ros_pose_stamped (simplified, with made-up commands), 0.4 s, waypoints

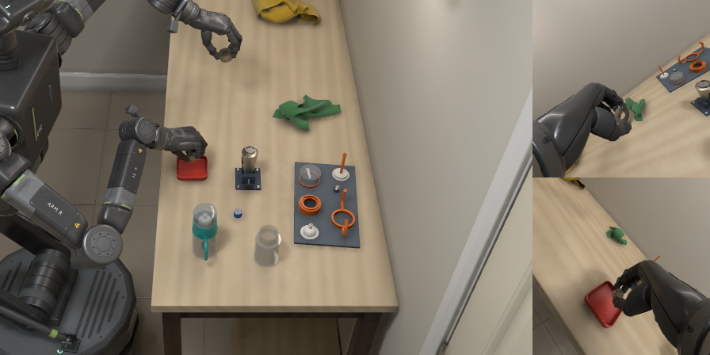R 439 85 911, 21 15 -97, 78 57 26, 12, tips 15 33 124, 24 59 125, 5 61 125, -10 43 56, -22 42 51. L 495 280 1116, 29 3 -96, -95 -12 -29, 28, tips 15 -26 125, 21 -69 126, 4 -67 125, -13 -61 122, -28 -63 109. Base. Camera 719 -1328 2356, -3 69 -73, 99 12 7
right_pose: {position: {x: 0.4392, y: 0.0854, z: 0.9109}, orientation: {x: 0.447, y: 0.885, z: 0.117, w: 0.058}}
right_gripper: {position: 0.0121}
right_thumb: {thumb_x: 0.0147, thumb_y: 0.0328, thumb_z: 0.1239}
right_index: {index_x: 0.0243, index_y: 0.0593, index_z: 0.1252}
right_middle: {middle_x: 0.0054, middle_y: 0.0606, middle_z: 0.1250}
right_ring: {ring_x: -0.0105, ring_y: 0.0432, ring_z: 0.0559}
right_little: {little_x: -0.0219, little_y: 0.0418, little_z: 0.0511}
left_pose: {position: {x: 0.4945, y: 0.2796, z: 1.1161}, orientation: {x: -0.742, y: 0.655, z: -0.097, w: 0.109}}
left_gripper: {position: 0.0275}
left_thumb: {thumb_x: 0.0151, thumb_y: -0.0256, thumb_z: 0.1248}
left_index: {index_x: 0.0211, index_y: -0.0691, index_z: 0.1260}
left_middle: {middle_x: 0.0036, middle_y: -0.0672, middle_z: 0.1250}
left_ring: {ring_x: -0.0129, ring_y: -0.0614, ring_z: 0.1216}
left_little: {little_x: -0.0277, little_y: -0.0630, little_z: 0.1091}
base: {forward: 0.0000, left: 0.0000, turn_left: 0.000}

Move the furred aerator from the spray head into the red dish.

right_pose: {position: {x: 0.4399, y: 0.0849, z: 0.8795}, orientation: {x: 0.446, y: 0.892, z: 0.066, w: 0.031}}
right_gripper: {position: 0.0000}
right_thumb: {thumb_x: 0.0174, thumb_y: 0.0512, thumb_z: 0.1178}
right_index: {index_x: 0.0220, index_y: 0.0485, index_z: 0.1212}
right_middle: {middle_x: 0.0054, middle_y: 0.0523, middle_z: 0.1216}
right_ring: {ring_x: -0.0107, ring_y: 0.0435, ring_z: 0.0558}
right_little: {little_x: -0.0213, little_y: 0.0413, little_z: 0.0514}
left_pose: {position: {x: 0.4944, y: 0.2797, z: 1.1162}, orientation: {x: -0.742, y: 0.654, z: -0.097, w: 0.109}}
left_gripper: {position: 0.0125}
left_thumb: {thumb_x: 0.0176, thumb_y: -0.0490, thumb_z: 0.1182}
left_index: {index_x: 0.0203, index_y: -0.0531, index_z: 0.1219}
left_middle: {middle_x: 0.0042, middle_y: -0.0595, middle_z: 0.1222}
left_ring: {ring_x: -0.0129, ring_y: -0.0613, ring_z: 0.1217}
left_little: {little_x: -0.0277, little_y: -0.0629, little_z: 0.1091}
base: {forward: 0.0000, left: -0.0001, turn_left: 0.000}
